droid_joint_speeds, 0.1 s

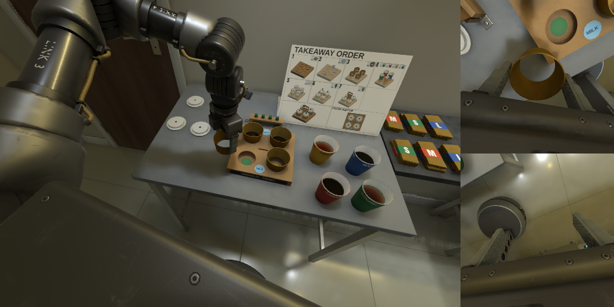R joints -1 131 -4 125 -60 30 132, 339 -505 1061, 0 0 -100, 0 -100 0, 110. L joints 111 27 -114 114 -70 11 -42, 479 196 930, 0 1 -100, -61 -79 0, 80. Torso joints 691. Base. Head 23 53. Camera 119 29 1379, 56 24 -80, 39 -92 0

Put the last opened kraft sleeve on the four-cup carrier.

[0.01, 0.01, 0.01, 0.01, 0.00, 0.01, 0.02, 0.00, -0.07, -0.46, 0.02, -0.48, 0.05, 0.11, 0.01, 0.30, -0.002, 0.000, 0.000, 0.00, 0.00, 0.00]
